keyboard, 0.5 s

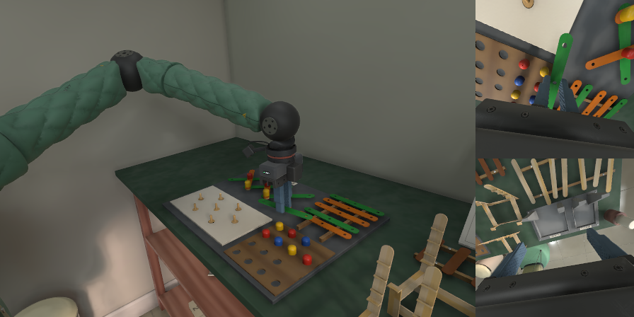R 345 167 148, 0 100 0, 55 0 -84, 110. L 82 356 630, 1 100 0, 69 -1 73, 17. Base. Camera 422, -3 34 94, 100 9 0

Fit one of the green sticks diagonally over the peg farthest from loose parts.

L> a89 r2 w66 q13 x17
